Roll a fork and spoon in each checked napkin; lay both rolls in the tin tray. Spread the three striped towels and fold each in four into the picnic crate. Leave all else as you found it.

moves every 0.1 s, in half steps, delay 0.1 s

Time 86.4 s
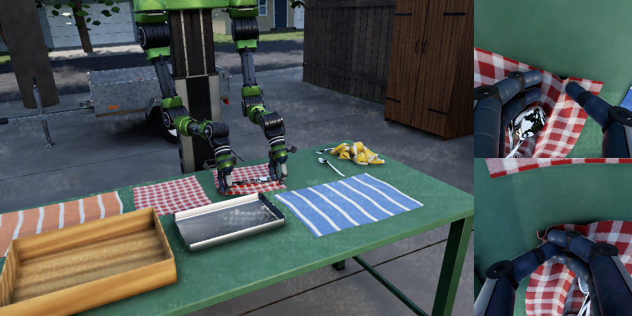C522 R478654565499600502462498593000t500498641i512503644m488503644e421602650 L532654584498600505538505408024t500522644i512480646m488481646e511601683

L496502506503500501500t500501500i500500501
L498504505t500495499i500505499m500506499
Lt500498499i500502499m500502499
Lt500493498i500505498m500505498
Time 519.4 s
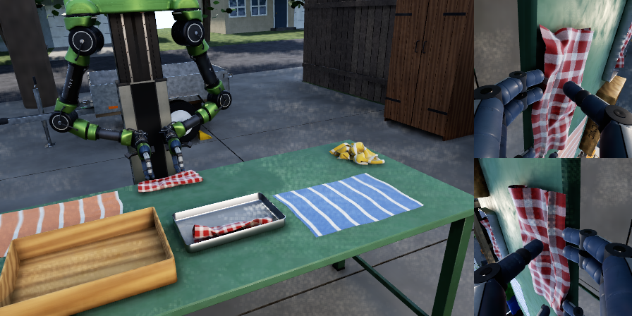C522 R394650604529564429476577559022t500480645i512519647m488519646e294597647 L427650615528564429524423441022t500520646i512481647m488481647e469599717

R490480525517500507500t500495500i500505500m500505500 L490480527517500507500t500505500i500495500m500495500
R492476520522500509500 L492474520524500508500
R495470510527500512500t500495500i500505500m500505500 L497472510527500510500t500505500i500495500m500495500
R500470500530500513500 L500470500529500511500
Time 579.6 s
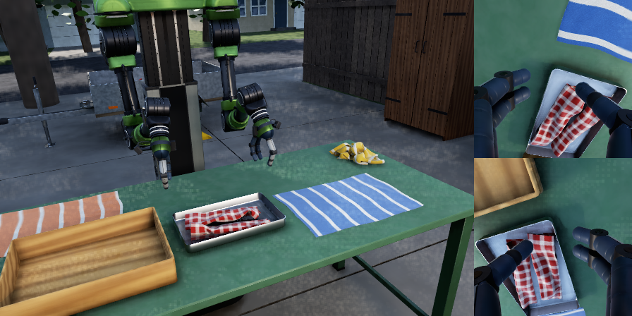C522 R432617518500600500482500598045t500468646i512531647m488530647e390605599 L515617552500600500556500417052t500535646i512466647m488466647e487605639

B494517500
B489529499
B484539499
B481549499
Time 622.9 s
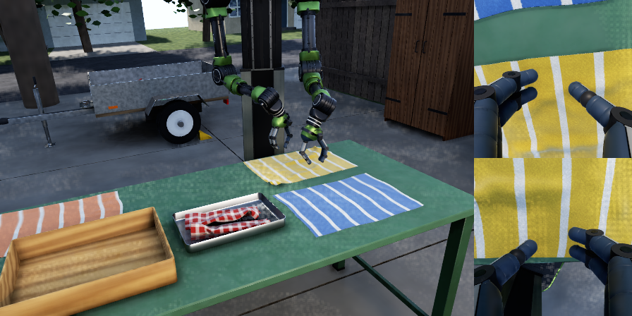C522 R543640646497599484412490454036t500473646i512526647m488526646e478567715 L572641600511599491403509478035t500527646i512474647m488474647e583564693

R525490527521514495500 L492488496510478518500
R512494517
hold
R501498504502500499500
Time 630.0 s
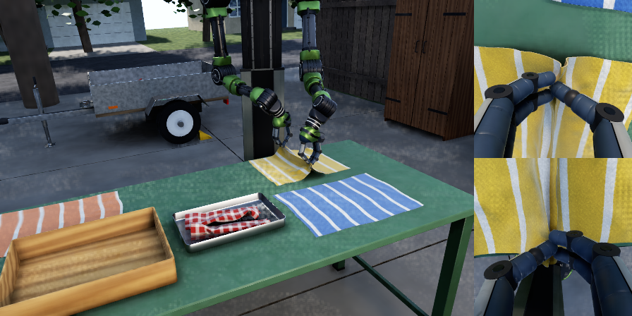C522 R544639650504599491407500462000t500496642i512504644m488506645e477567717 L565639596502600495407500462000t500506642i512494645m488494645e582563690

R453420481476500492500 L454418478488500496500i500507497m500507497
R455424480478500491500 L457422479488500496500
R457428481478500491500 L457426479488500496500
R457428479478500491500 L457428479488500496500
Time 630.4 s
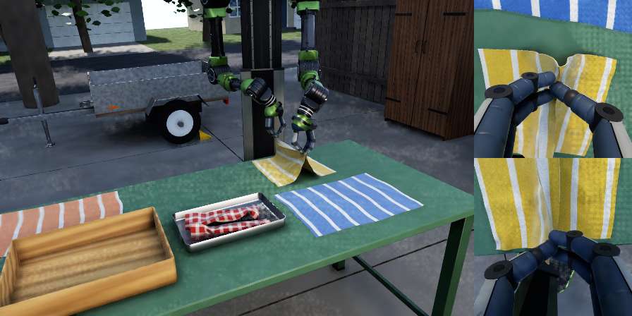C522 R536626646510597477408500462000t500497642i512504644m488505644e471567725 L558626592505599488407500462000t500506643i512494645m488494645e580563692

R455428480478500491500 L455428480487500494500
R453430481478500491500t500495504i500502503m500502503 L454428478487500494500
R452432479476500492500t500497504i500501503m500500503 L452428479488500496500
R452434477478500493500t500499503i500499502m500499502 L452432477488500496500
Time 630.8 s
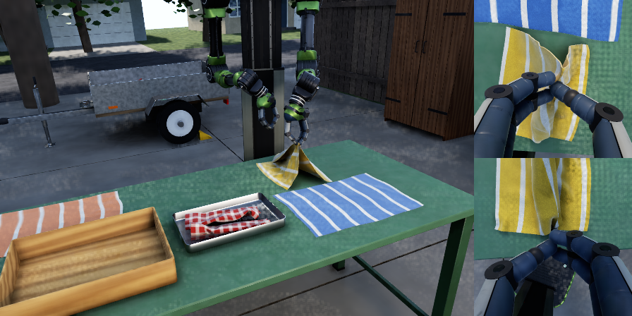C522 R529614642515593465408501462000t500495644i512505646m488505646e468567732 L551614588508598481407500462000t500506643i512494645m488494645e578563691

R449438476481500494500t500502499i500498499m500497499 L449436476490500497500
R448446474485500495500t500509496i500492497m500492497 L446444474492500496500
R460464482t500512494i500490495m500490495 L459462480
Rt500506498i500494498m500494498
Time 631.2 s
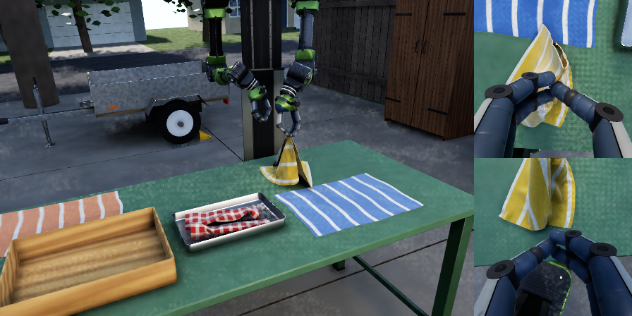C522 R521604638519588456408500462000t500496644i512503646m488503646e467566737 L542604584510596476407500462000t500506643i512494645m488494645e575562688

R493494498t500501500i500499500m500499499
R500498500498502501500
R501498502t500501500
hold
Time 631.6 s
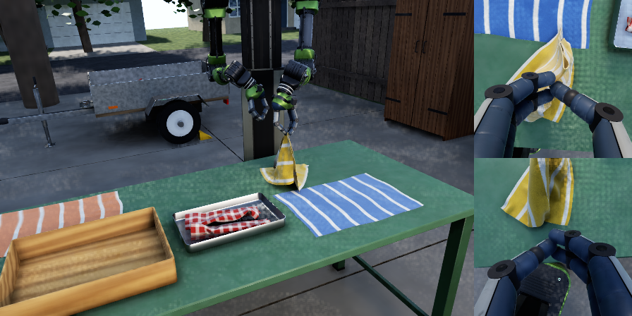C522 R519603636519587455407500462000t500496645i512504647m488504646e468566737 L540603583511596475407501462000t500506643i512494645m488494645e574561686

hold
hold
hold
hold
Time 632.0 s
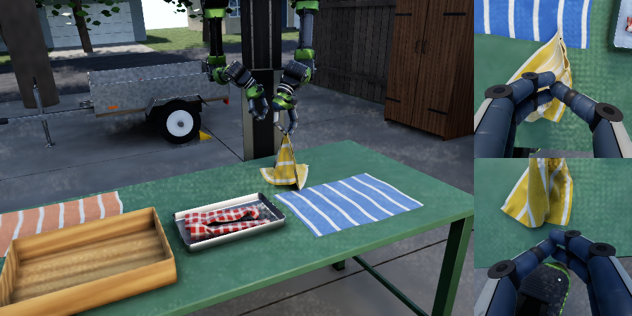C522 R519603637518587454407500463000t500495645i512504647m488504646e468566738 L540603583511596475407500462000t500506643i512494645m488494645e574561686

hold
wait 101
L501498504
L502498506 B502499500
L503498509 B503499500
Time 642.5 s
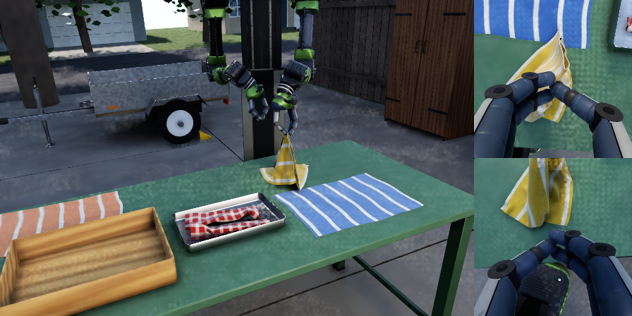C522 R519603637518587454407500463000t500495645i512504647m488504646e468566738 L540603583511596475407500462000t500506643i512494645m488494645e574561686

L502498512 B505498501
L503500514 B505498501
L505498515 B506497501
L506498517 B507497501
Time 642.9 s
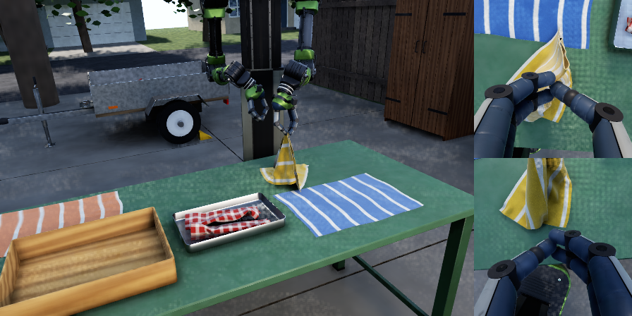C522 R518603635518587455407500462000t500495645i512504647m488504646e467566736 L540603583511596475408500462000t500506643i512494645m488494645e573561686

L507498521 B508497501
L506498523 B509496501
L509500525 B509496501
L509498526500502500500 B510495501
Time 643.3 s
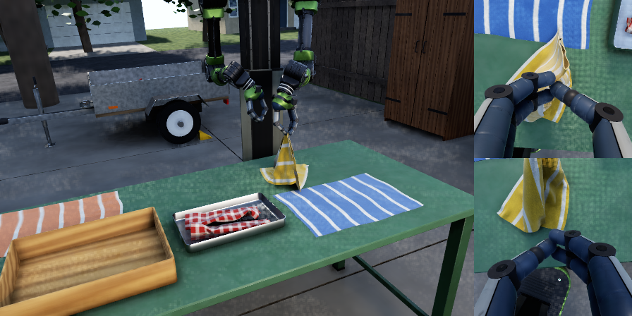C522 R517603631518587455407500462000t500495645i512504647m488504646e466566733 L540603583511596475408500462000t500506643i512494645m488494645e573562686

L510498528 B511495501
L509500531 B512495501
L509500533 B513495502
L512500534 B514495502
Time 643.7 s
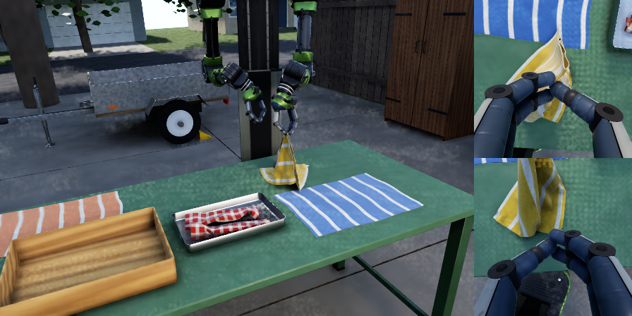C522 R515603627519587455408500462000t500495645i512504647m488504646e463566728 L540603583510596475407500462000t500506643i512494645m488494645e572564686

L513498536 B514494502
L513498536 B514494501
L511498538 B515493502
L512498540500502500500 B515493502
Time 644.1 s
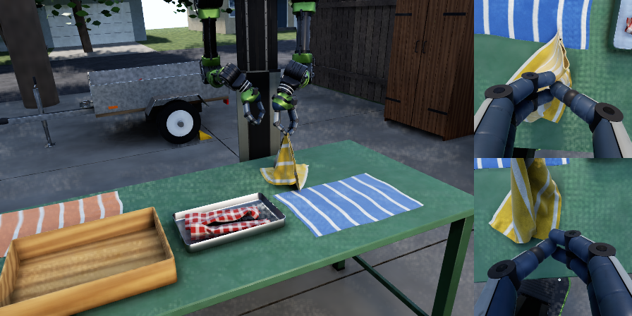C522 R513603621519587455408500461000t500495645i512504647m488504646e461566722 L540603582510596475408500462000t500506643i512494645m488494645e571565686

L512500540 B516493502
L514498540 B516494502
L515500541 B516493502
L517500541 B516493502
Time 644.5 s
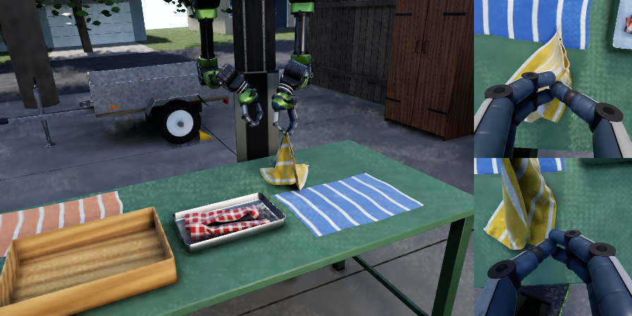C522 R510603614519587455408500461000t500495645i512504647m488504646e458566715 L540602582510596475408500462000t500506643i512494645m488494645e570566685

L515498543 B517493502
L513498544 B517493502
L515498541500502500500 B517493502
L515500541 B516493502
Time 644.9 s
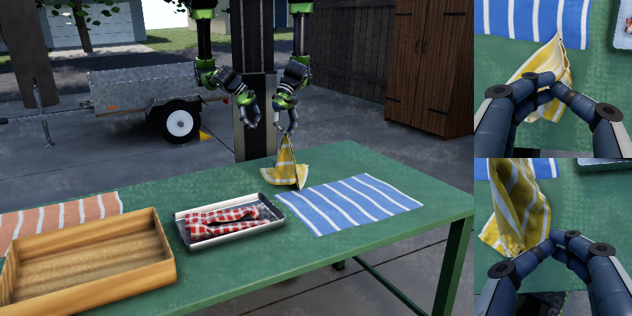C522 R508603608519587455408500460000t500495645i512504647m488504646e455566708 L540603582510596475408500461000t500506643i512494645m488494645e569567686

L515498541 B516493502
L513500544 B516493502
L513498542 B516493502
L512500540 B516493502
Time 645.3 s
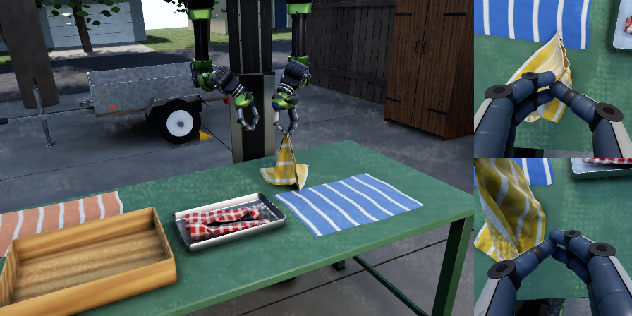C522 R505603601520587455408500460000t500495645i512504647m488504646e452566701 L540603583510596475408500462000t500506643i512494645m488494645e567567686

L514498540 B515494502
L513500538500502500500 B515494502
L513500538 B514494502
L513500536 B514494502
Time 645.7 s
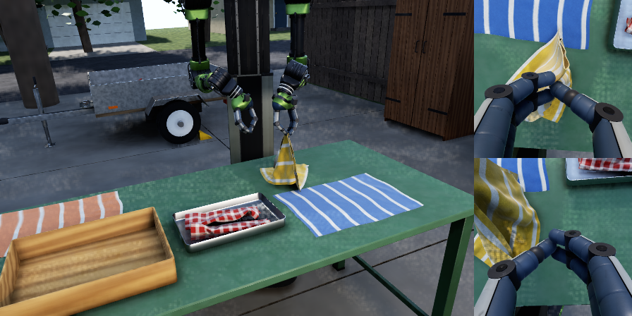C522 R503603594520587455409500459000t500495645i512504647m488504646e449566694 L540603583510596475408500462000t500506643i512494645m488494645e566567687

L510498535 B513495501
L509498533 B513495501
L509498533 B512495501
L511500530 B511495502
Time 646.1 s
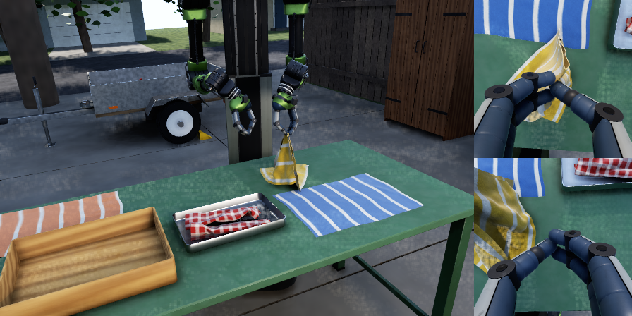C522 R501603589520587455409500459000t500495645i512504647m488504646e447566688 L541603583510596475408500462000t500506643i512494645m488494645e564566687

L510500528 B510495501
L509498525499502498500 B509496501
L506498523 B508496501
L507498521 B507497501
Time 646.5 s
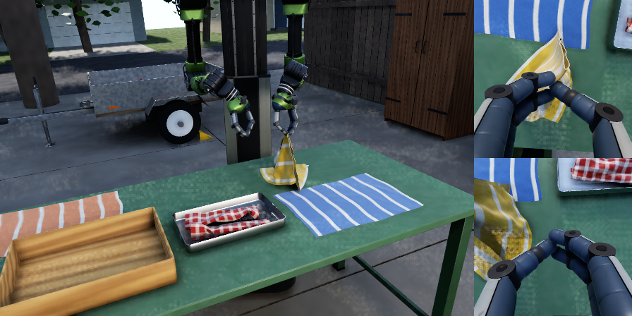C522 R500603585520587455409500458000t500495645i512504647m488504646e445566684 L541603583511596475408500462000t500506643i512494645m488494645e563565688

L507498519 B507497501
L506500517 B506498501
L505500515 B505498501
L502498512 B504499500
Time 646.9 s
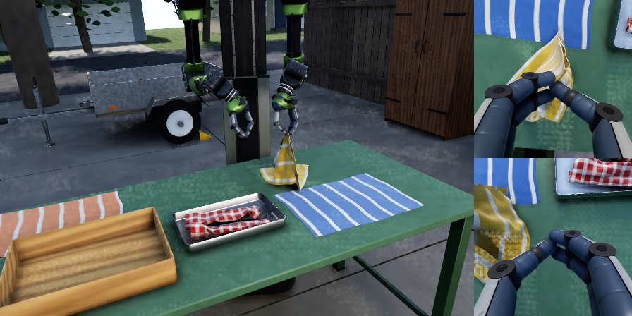C522 R499603582520587455409500458000t500495645i512504647m488504646e444566681 L541603583511596475408501462000t500506643i512494645m488494645e562565688

L501498510 B503499500
L501498508
hold
hold
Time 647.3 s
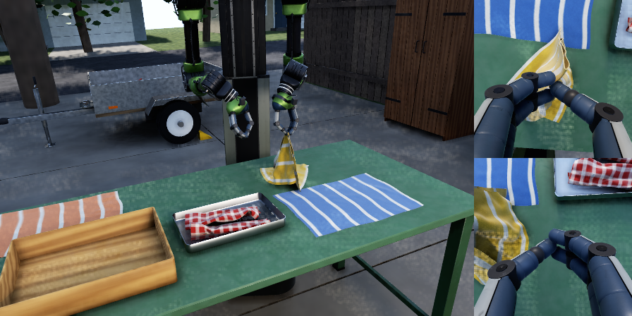C522 R499603581520587455409500458000t500495645i512504647m488504646e443566680 L541603583511596475408501462000t500506643i512494645m488494645e561564688

hold
hold
hold
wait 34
R501506508501496497500
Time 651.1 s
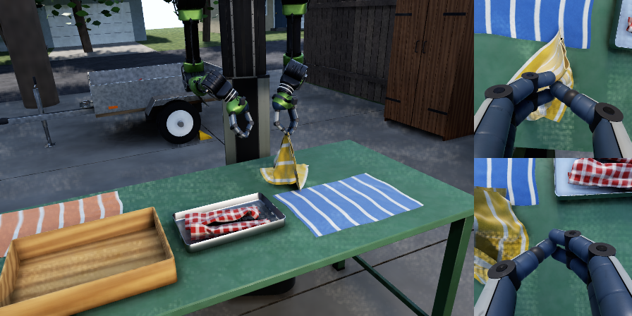C522 R499603581520587455409500458000t500495645i512504647m488504646e443566680 L541603584511596475408501462000t500506643i512494645m488494645e561564688

R503514514504492492500t500501499
R506530523507484485500t500499500i500501500m500501500
R509542531510476480500t500497500i500503500m500503500
R511550538510472475500t500489501i500511500m500510501
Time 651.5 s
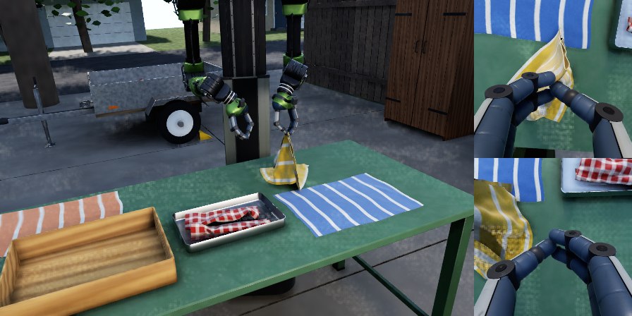C522 R500606584527587459412505453000t500495645i512504647m488505646e444566680 L541603584511596475408501462000t500506643i512494645m488494645e561564688

R515552541509470471500t500495500i500505500m500504500
R517552543508470469500t500490500i500510500m500510500
R520552544506470470500t500497500i500504500m500504500
R522552543506470470500t500492500i500508500m500509500
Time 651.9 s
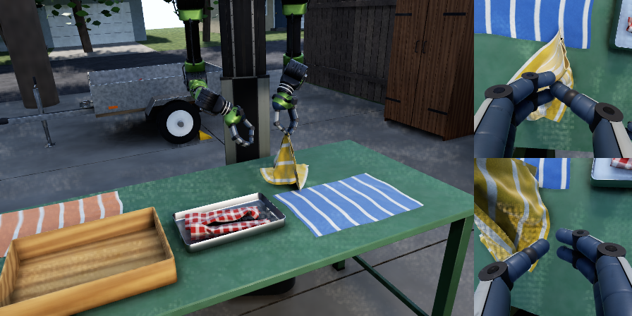C522 R503614590547583470423521440010t500486645i512513646m488513646e445566681 L541603584511596475408501462000t500506643i512494645m488494645e561564688

R523552543504470469500t500496500i500504500m500504500
R526552544501470468500t500493500i500506500m500507500
R529552545499470468500t500496500m500504500
R530552544499472468500t500495500i500505500m500505500
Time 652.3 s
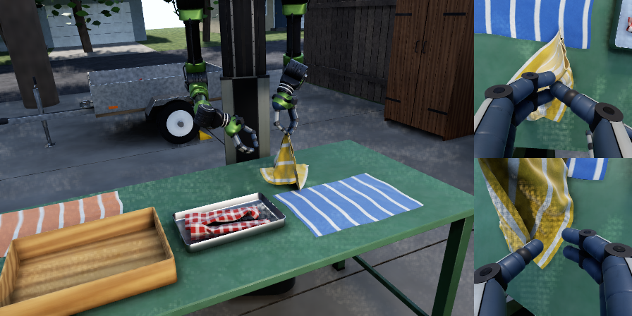C522 R507623598565573481440535428023t500479645i512519647m488520646e446566678 L541603584511596475408501462000t500506643i512494645m488494645e561564688

R534552543497472467500i500504500m500504500
R537552546497474467500t500497500i500504500m500504500
R539552546494474466500t500496500i500504500m500504500
R542554547492474467500t500497500
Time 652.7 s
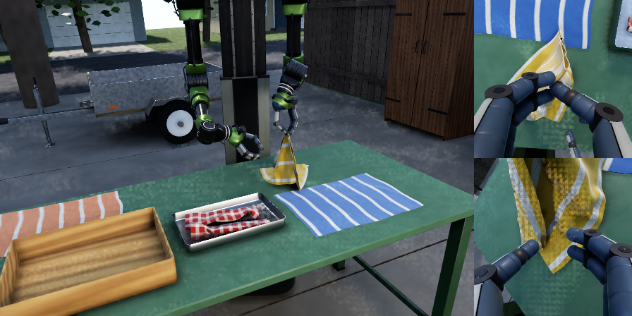C522 R513631605580559491459543420032t500475645i512524647m488524647e447567672 L541603584511596475408501462000t500506643i512494645m488494645e561564688

R544552546492476467500i500502500
R537542538493480473500t500499500
R528530531495486479500
R515516518
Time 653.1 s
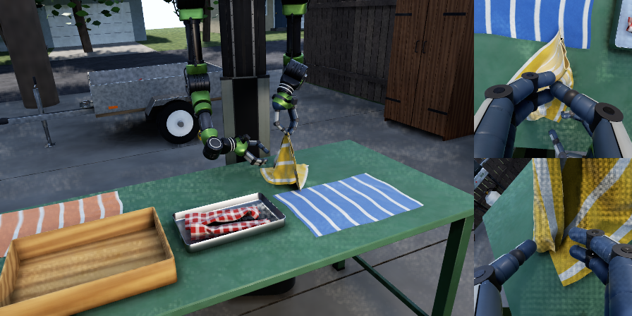C522 R520639612590544500478545414037t500472645i512526647m488527647e449567661 L541603583511596475408501462000t500506643i512494645m488494645e561564688

hold
hold
hold
hold
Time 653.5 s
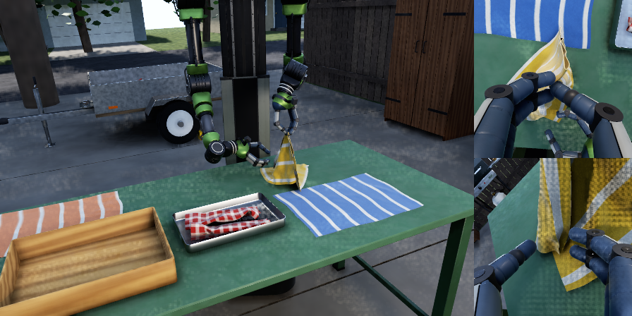C522 R522641613592540502482545413038t500472645i512527647m488527647e451567657 L541603584511596475408501462000t500506643i512494645m488494645e561564688

R501500502
R507504502t500498500i500502500m500502500
R519508500
R530514500t500497500i500503500m500503500
R538518499
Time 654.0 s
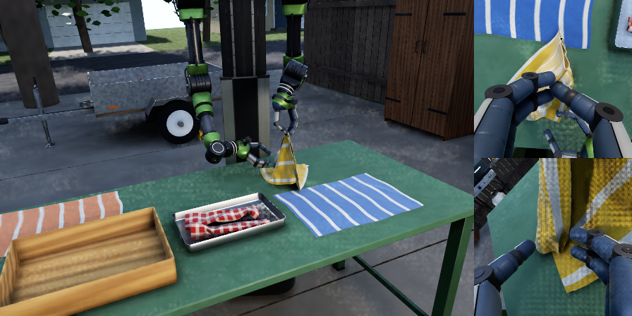C522 R523641613591540502482545413040t500471645i512528647m488528647e451567656 L541603584511596475408501462000t500506643i512494645m488494645e561564688

R538518499t500499500
R536516500
R532514501
R529512503
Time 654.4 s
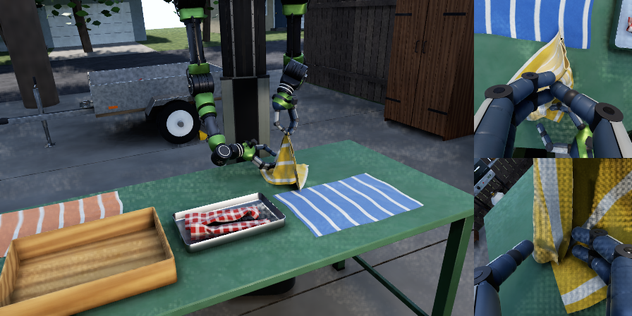C522 R529644613592540502482545413044t500469645i512530647m488530647e454566651 L541603583511596475408501462000t500506643i512494645m488494645e561564688

R524510502
R520508503
R515506501
hold
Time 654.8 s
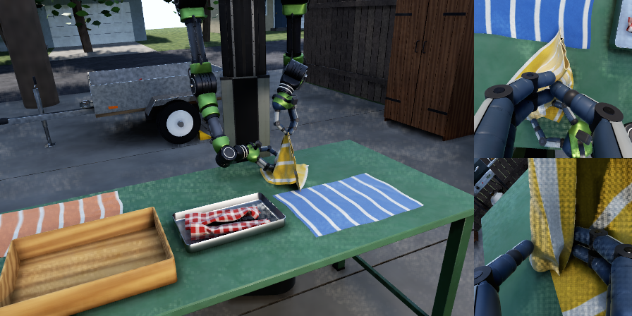C522 R534646613592540502482545413044t500469645i512530647m488530647e457565646 L541603584511596475408501462000t500506643i512494645m488494645e562564688

hold
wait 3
Rt500503500i500498500m500498500
Rt500509498i500493499m500493499
Rt500515496i500488497m500488497
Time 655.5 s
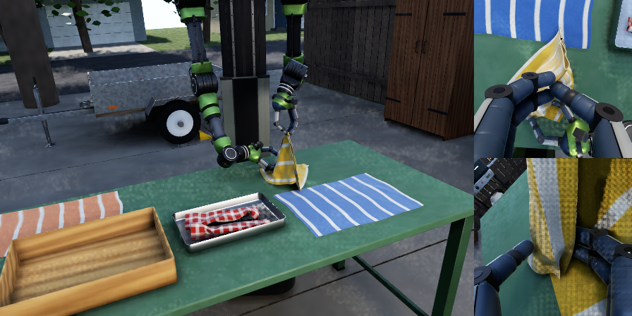C522 R535647613591540502482545413043t500470645i512530647m488530647e458564645 L541603584511596475408501462000t500506643i512494645m488494645e561564688

Rt500516495i500487497m500487497
Rt500513496i500489497m500489497
Rt500508498i500492499m500492499
Rt500506499i500493499m500493499
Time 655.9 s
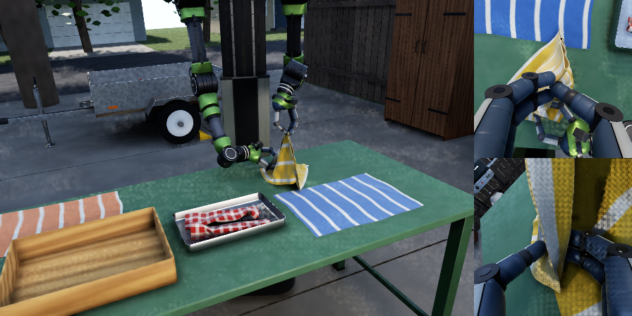C522 R535647613591540502482545413013t500487641i512516644m488516644e458564645 L541603584511596475408501462000t500506643i512494645m488494645e561564688

Rt500505499i500494499m500494499
Rt500505499i500495499m500495499
Rt500504500i500495500m500495500
Rt500503500i500496500m500496500
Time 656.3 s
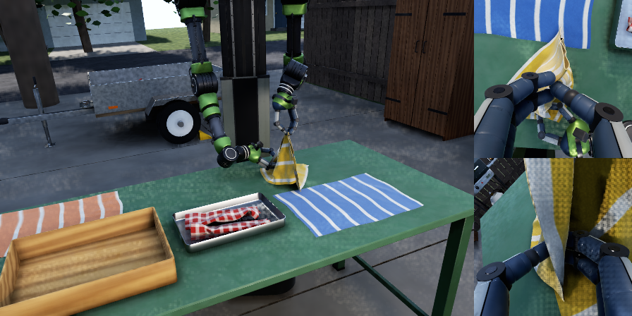C522 R535647613591540502482545413000t500493640i512509643m488509643e458564645 L541603584511596475408501462000t500506643i512494645m488494645e561564688

Rt500504499i500495499m500495499
Rt500505499i500495499m500495499
Rm500495499
Rt500506498i500495498m500494498
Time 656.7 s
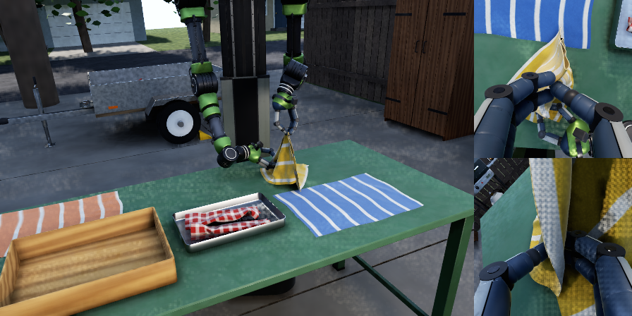C522 R535647613591540502482545413000t500494641i512507644m488508644e458564645 L541603584511596475408501462000t500506643i512494645m488494645e561564688

Ri500494498
Rt500507498i500493498m500493498
hold
hold
Rt500508497i500492497m500492497
hold
Rm500491496
Rt500509496i500491496
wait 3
R498494505499502504500
R493486511501506508500
R488474519502512518500 L498498501
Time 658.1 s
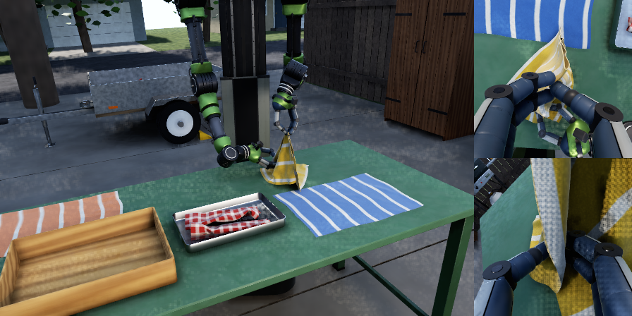C522 R535646613591541501481545413000t500495642i512507645m488508645e458564646 L541603583511596475408501462000t500506643i512494645m488494645e561564688

R481460526503518527500 L496496501
R478448529504522530500 L496494499498500501500
R476442529504524530500 L496494499
R476440528502526531500 L495494498
